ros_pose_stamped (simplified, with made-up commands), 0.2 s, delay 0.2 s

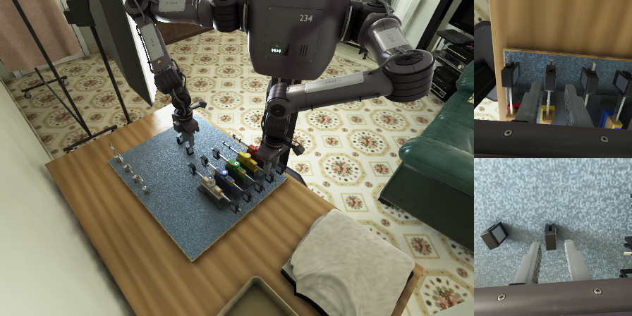R 265 -347 841, 0 0 -100, 53 85 0, 29. L 363 3 876, 1 0 -100, 85 -53 1, 29. Base. Camera 958 25 1542, -67 -16 -73, -24 97 0
right_pose: {position: {x: 0.2654, y: -0.3469, z: 0.8411}, orientation: {x: -0.276, y: -0.961, z: -0.001, w: 0.001}}
right_gripper: {position: 0.0291}
left_pose: {position: {x: 0.3628, y: 0.0034, z: 0.8762}, orientation: {x: 0.874, y: 0.486, z: 0.003, w: 0.002}}
left_gripper: {position: 0.0291}
base: {forward: 0.0000, left: 0.0000, turn_left: 0.000}

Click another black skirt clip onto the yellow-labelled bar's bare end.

right_pose: {position: {x: 0.2656, y: -0.3492, z: 0.8358}, orientation: {x: -0.289, y: -0.957, z: -0.002, w: 0.001}}
left_pose: {position: {x: 0.3602, y: 0.0046, z: 0.8678}, orientation: {x: 0.874, y: 0.486, z: 0.002, w: 0.001}}
